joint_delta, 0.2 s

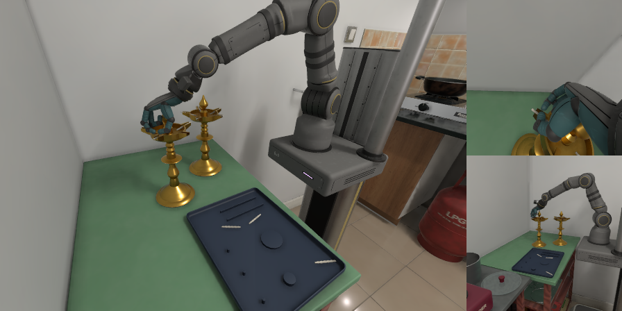R joints -16 20 -24 100 0 22 42, 588 -50 245, 20 25 -95, 76 -65 -1, 0, tips 15 29 90, 16 48 92, 6 37 54. Torso joints 576. Base. Camera 664 483 467, -44 -76 -48, -88 48 4

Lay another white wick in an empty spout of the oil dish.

R491479493490489530506506t500496500i499505500m500499506 B500500500
